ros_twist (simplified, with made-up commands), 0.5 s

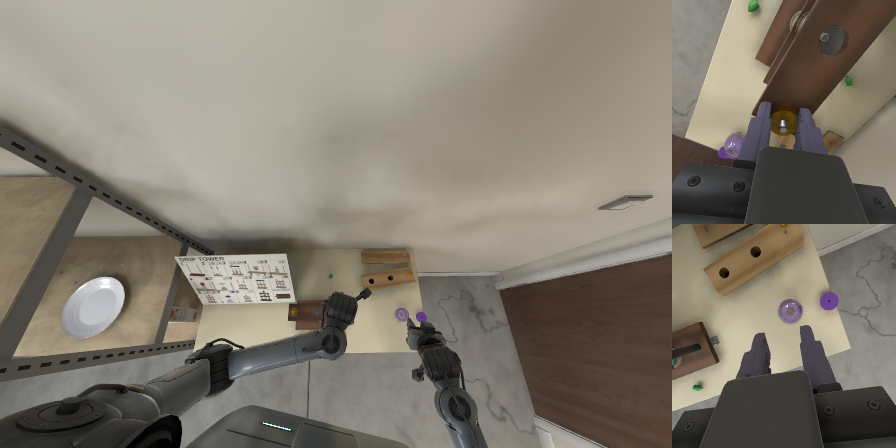R 268 -250 268, 42 0 -91, 0 -100 0, 33. L 260 5 266, 1 0 -100, 85 53 1, 27. Base. Head 11 66. Camera 219 12 1084, 40 8 -91, 19 -98 0

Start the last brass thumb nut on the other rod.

right_twist: {linear: {x: 0.000, y: 0.000, z: 0.000}, angular: {x: 0.00, y: 0.00, z: 0.00}}
right_gripper: {position: 0.033}
left_twist: {linear: {x: 0.000, y: 0.000, z: 0.000}, angular: {x: 0.00, y: 0.00, z: -1.99}}
left_gripper: {position: 0.000}
cmd_vel: {linear: {x: 0.000, y: 0.000}, angular: {z: 0.000}}
head: {pan: 0.00, tilt: 0.00}
